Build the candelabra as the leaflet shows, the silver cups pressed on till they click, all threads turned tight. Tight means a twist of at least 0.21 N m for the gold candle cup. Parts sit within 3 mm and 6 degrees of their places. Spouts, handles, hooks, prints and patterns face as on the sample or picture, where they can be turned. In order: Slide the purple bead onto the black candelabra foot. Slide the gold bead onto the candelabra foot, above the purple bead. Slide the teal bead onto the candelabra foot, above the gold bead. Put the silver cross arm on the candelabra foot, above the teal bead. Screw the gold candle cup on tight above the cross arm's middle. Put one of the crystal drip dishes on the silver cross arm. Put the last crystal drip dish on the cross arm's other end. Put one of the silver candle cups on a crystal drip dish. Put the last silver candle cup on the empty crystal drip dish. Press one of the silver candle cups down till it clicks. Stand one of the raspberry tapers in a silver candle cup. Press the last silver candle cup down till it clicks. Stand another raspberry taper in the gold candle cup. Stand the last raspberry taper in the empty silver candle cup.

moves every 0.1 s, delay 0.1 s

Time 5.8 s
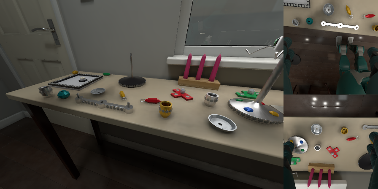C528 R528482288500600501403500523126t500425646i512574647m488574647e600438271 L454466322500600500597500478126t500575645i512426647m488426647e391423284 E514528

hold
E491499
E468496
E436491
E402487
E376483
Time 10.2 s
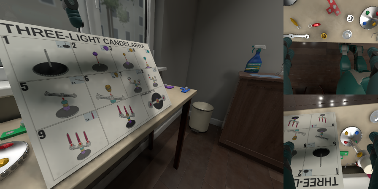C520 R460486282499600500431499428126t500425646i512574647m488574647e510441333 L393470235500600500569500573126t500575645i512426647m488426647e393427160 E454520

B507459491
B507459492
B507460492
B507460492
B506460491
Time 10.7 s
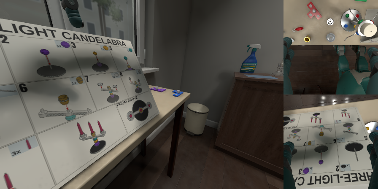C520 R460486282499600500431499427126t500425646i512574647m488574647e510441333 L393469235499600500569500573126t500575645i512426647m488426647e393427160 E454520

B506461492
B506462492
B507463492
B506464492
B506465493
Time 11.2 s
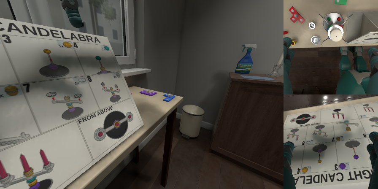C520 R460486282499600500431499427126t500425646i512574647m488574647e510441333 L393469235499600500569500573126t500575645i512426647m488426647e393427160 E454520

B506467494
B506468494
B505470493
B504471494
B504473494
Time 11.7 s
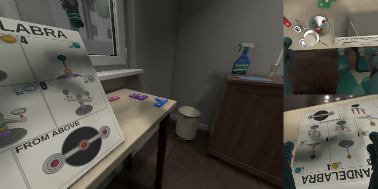C520 R460486282499600500431499427126t500425646i512574647m488574647e510441333 L393470235500600500569500573126t500575645i512426647m488426647e393427160 E454520

B504475495
B504478495
B504480496
B504482496
B503484497
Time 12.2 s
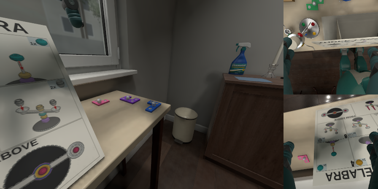C520 R460486282499600500431499427126t500425646i512574647m488574647e511441334 L393470235499600500569500573126t500575645i512426647m488426647e393427161 E454520

B502486497
B502488498
B502491498
B501493499
B500496499
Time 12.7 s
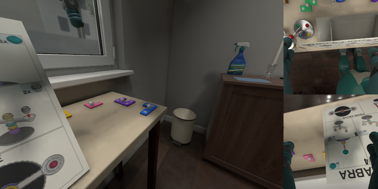C520 R460486282499600500431499427126t500425646i512574647m488574647e511441334 L393469235499600500569500573126t500575645i512426647m488426647e394427161 E454520

hold
hold
hold
hold
hold
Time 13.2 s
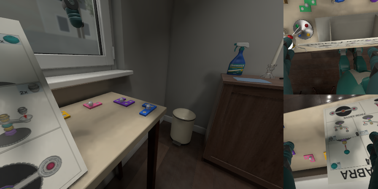C520 R460486282499600500431500427126t500425646i512574647m488574647e511441335 L393470235500600500569500573126t500575645i512426647m488426647e394427162 E454520

hold
hold
R497497502500496500500t500503500i500497500m500497500
R493493505500492500500t500512500i500489500m500489500
R487490509500487500500i500488500m500488500
R481490513500482500500t500510499i500489499m500489499
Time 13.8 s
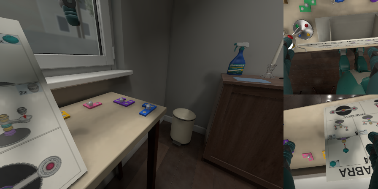C520 R459484283499600500435499424123t500430646i512569647m488569647e511441335 L393469235499600500569500573126t500575645i512426647m488426647e394427162 E454520

R476490517500478500500t500507499i500490499m500490499e490500495
R474491519500476500500t500506500i500489500m500489500e492492493
R472491520500474500500t500506500i500488500m500488500e489494492
R472492520500474500500t500506500i500487500m500487500e489495492
R472494520500474500500t500508500i500490500m500490500e488495491
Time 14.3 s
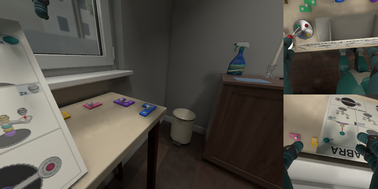C520 R446479292500600500471499404091t500443646i512551647m488551647e506440332 L393470235499600500569500573126t500575645i512426647m488426647e394427162 E454520

R471493520501474501500t500508500i500495500m500495500e487495490
R471496520501474501500t500509500i500497500m500497500e484498489
R472498521500475500500t500505500i500499500m500499500e485496488
R474499520500476500500t500509500i500489499m500489499e485497488
R476501517500478501500t500501500i500499500m500499500e484501489
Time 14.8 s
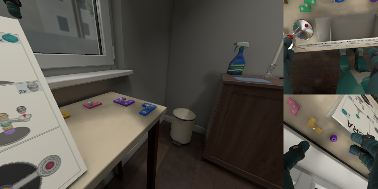C520 R431476302501600499517499401071t500454646i512542647m488542647e498438326 L393469235499600500569500573126t500575645i512426647m488426647e394427162 E454520

R481507513501481500500t500507500i500495500m500495500
R486508510501485500500t500501500i500504501m500504501
R492509506500490501500t500501500
R497508502500493501500t500498500i500504500m500504500
R499504501
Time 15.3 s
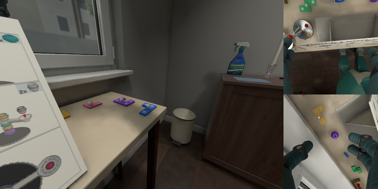C520 R421479309500600500547500412062t500459646i512539647m488539647e492440322 L393469235499600500569500573126t500575645i512426647m488426647e394427162 E454520

hold
hold
hold
R498507498499500501500t500501500i500499500m500499500 Lt500496501i500504501m500504501
R496515496498500503500t500514498i500490499m500490499 Lt500483505i500513504m500513504
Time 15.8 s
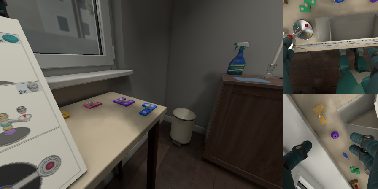C520 R421480309500600500549500413066t500458646i512541647m488541647e492441323 L393469235499600500569500573126t500575645i512426647m488426647e394427162 E454520

R494527493497499506500t500503500i500497500m500497500 Lt500495500i500505500m500505500
R493537491496499508500t500514498i500489499m500489499 Lt500489503i500509502m500509502
R492546491495499509500t500497500i500500501m500500501e509525515 Lt500505497i500497498m500497498
R491548491494499510500t500497500i500501500m500501500 Lt500502497i500500498m500500498
R491548490494499510500t500494501 Lt500502497
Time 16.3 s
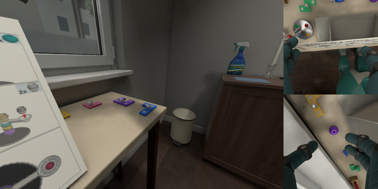C520 R417498305487599493550501414049t500467645i512533647m488533647e495451328 L393469235499600500569500573113t500565648i512435648m488435648e394427162 E454520

R491548490494499510500i500502500m500502500 Lt500497499i500502499m500502499
R491548491494499510500 Lt500495500i500504500m500504500
R492546491494499509500e509530507 Lt500495500i500505500m500505500
R493540492495500508500 Li500505500m500505500
R495532494496500507500 Lt500498500i500504500m500504500
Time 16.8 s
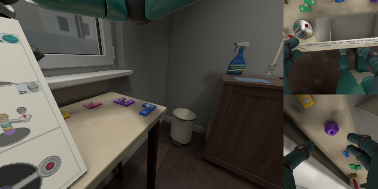C520 R412524300471594483552500414056t500463645i512536647m488536647e499468333 L393469235499600500569500573105t500561646i512439647m488439647e394427162 E454520

R496524495497499505500 Lt500499500
R497515497498499503500 Lt500498500
R499507498 Lt500487501i500512501m500512501
R500502500 Lt500499500i500501500m500501500
Lt500490501i500508501m500508501
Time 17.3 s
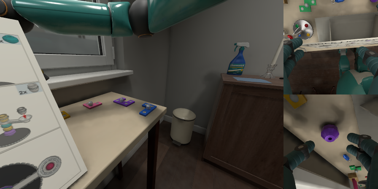C520 R410533298465591479552500415056t500463645i512536647m488536647e501476334 L393469235499600500569500573090t500554646i512447647m488447647e394427162 E454520

Lt500505499i500495499m500495499
R500501500t500504500i500496500m500496500
R497508499i500497500m500497500
R494516498t500503500i500497500m500497500
R491523496t500504499i500497499m500497499 Lt500501500
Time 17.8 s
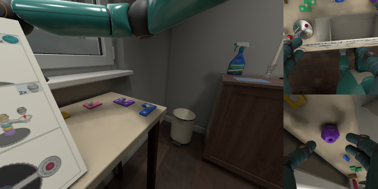C520 R409534298465591479552500415051t500465645i512534647m488534647e500477334 L393469235499600500569500573096t500557646i512444647m488444647e394427162 E454520

R491525495t500509498i500493499m500493499
R492521496t500505500i500495500m500495500
R495514497t500503501i500496501m500496501
R497507498t500503501i500496501m500496501
R499502500t500499500i500495500m500495500
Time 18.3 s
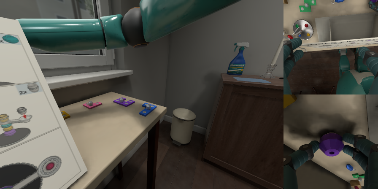C520 R405545296465591479552500415039t500472645i512528647m488528647e496483330 L393469235499600500569500573098t500558646i512443646m488443646e394427162 E454520

Ri500495500m500500499
Rt500505499i500497499m500497499
Rt500512497i500496498m500494498
R500500500t500517495i500492497m500489497
R500498500500501500500i500490497 Lt500498500i500501500m500501500
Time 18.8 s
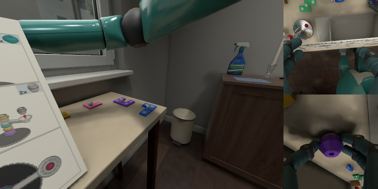C520 R405545296465591479552500415036t500473645i512526646m488527646e496484330 L393469235499600500569500573098t500558646i512443646m488443646e394427162 E454520

R500490500t500514496m500488497e500491502 Lt500491501i500507501m500507501
R500479500e501485503 Lt500496500i500504500m500504500
R501466499500501500500e502479504 Lt500491501i500508501m500508501
R503455498500503500500 Lt500477498i500518500m500518500
R504448497500503500500 Lt500500499i500503500m500503500
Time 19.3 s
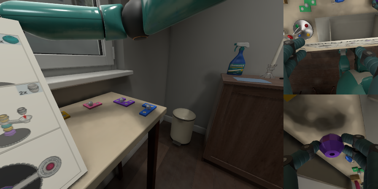C520 R405535295465591480551500414035t500474645i512525646m488527646e497478331 L393470235499600500569500573083t500550646i512450647m488450647e394427162 E454520

R504446497500503500500 Lt500504499i500501499m500501499
R504445497500503500500 Lt500509500i500498499m500498499
R504445497500503499500e500470499 Lt500501500i500501500m500501500
R503445497500503499500e500468497 Lt500499500i500501500m500501500
R503446497500503500500e500469496 Lt500489500i500509500m500509500
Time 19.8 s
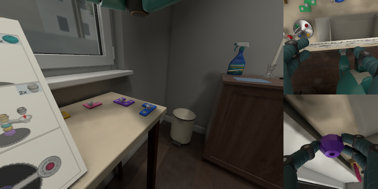C520 R408505294464591482546500411035t500474645i512525646m488527646e498463332 L393470235500600500569500573076t500548646i512455647m488455647e394427162 E454520

R504446497500503500500e500471495 Lt500496500i500503500m500503500
R504449497500503500500e500473494 Lt500496500i500505500m500505500
R503452498e499475493 Lt500494500i500505500m500505500
R502461498500502500500e499479494 Lt500480497i500515498m500515498
R502473499e500486495 Lt500495500i500504500m500504500
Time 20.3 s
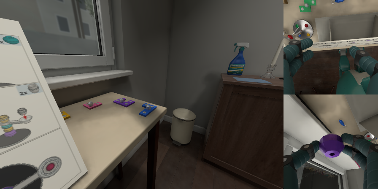C520 R410479292462591483541500409035t500474645i512525646m488527646e498448330 L393470235499600500569500573060t500539646i512463647m488463647e394427162 E454520

R501481499500501500500 Lt500504500i500497500m500497500
R500491500 Lt500509501
hold
hold
hold
E502500
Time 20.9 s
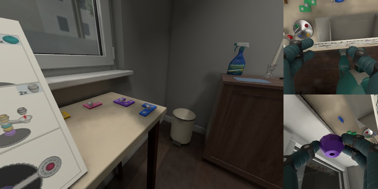C520 R410472292462591484540500408035t500474645i512525646m488527646e498443328 L393470235499600500569500573059t500539645i512463646m488463646e394427162 E454520

E517500
E545500
E579500
E610500
E631500
